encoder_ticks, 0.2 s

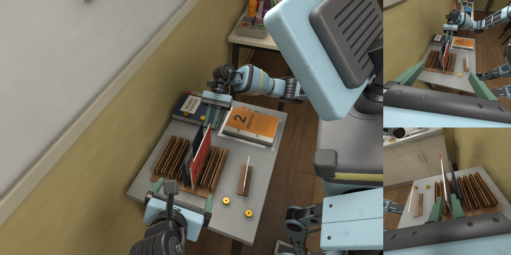R joints 56 31 -22 99 -86 83 -54, 498 -122 151, 0 87 -50, 100 0 0, 20. L joints 63 59 -10 115 -64 82 -46, 437 249 333, 16 -83 -54, -98 -6 -20, 110. Torso joints 435. Base. Camera 282 510 900, 28 -60 -75, -93 -36 -6
2684,2399,1795,3178,1067,2988,1438,20,2768,2725,1934,3359,1320,2985,1523,110,435,0,0,2048

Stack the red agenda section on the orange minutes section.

2678,2383,1796,3178,1050,2989,1440,20,2767,2725,1934,3359,1319,2984,1522,110,435,0,0,2048
